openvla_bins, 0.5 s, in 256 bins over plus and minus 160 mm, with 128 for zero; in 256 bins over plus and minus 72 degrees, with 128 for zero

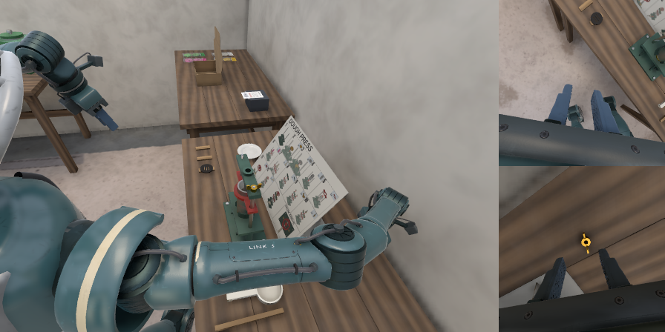R 344 243 746, -6 73 68, -6 68 -73, 50. L -383 -117 654, 15 52 84, 79 44 -42, 30. Base. Camera 749, 5 -74 -67

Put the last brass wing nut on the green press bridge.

127 132 129 128 123 124 115 128 128 128 128 128 128 69 128 128 128
